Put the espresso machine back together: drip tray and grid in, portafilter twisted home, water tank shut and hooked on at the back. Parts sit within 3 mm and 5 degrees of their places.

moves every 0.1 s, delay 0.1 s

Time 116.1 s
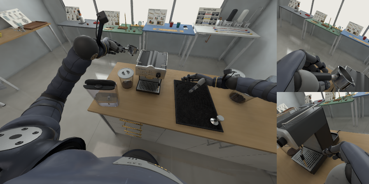C553 R580613353419558489487500599096t515489623i521602625m504604625r487605622l472603603e627549265 L480563367567558547555504416009t514463625i523434625m504443622r488425622l473423609e403590307 E514552

L533509468505501494500e521517503
L532513469505500493500e521520499
L531518471506500492500e520525492
L530523473507501492500e516529484
L527530476507501491500e510532476
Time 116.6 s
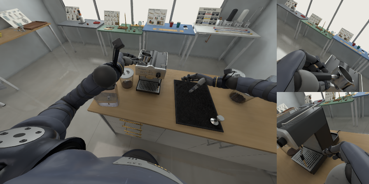C553 R580612353419558489487500599096t515489623i521602625m504604625r487605622l472603603e627548265 L497568352573545552555506417009t514463625i523434625m504443622r488425622l473423609e414601307 E514552

L524534479507500491500e505531470
L521537482507500491500e500528466
L518539484507500491500e496524463
L513543487506500492500e491519464
L509545490506501493500e488513467
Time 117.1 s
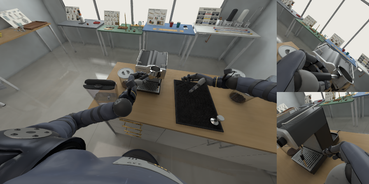C553 R580612353419558489487500599096t515489623i521602625m504604625r487605622l472603603e627548265 L511590340579523556556507418009t514463625i523434625m504443622r488425622l473423609e417617290 E514552

L502546495505501495500e485507472
L496545500503500496500e485503477
L491545504502500497500e486500482
L489544507502500498500e489502479
L489541509502500498500e496508471
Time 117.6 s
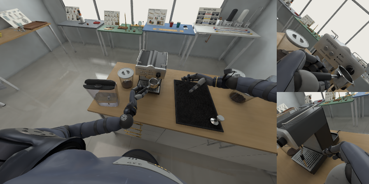C553 R580612353419558489487500599096t515489623i521602625m504604625r487605622l472603603e627548265 L510615340581513557556509418009t514463625i523434625m504443622r488425622l473423609e410621276 E514552

L490538512502500498500e504512467
L493530519e510512477
L496519525501499499500e518512484
L499509528e520511491
L501504528e519508499
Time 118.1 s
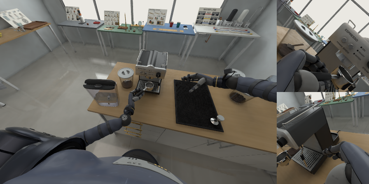C553 R580612353419558489487500599096t515489623i521602625m504604625r487605622l472603603e627548265 L507631350582509557556509418009t514463625i523434625m504443622r488425622l473423609e413626263 E514552

L502501528501500499500e518506504
L502500527e519505506
L502500526e520505506
L502500526501499500500e521505505
L502500523e520505504
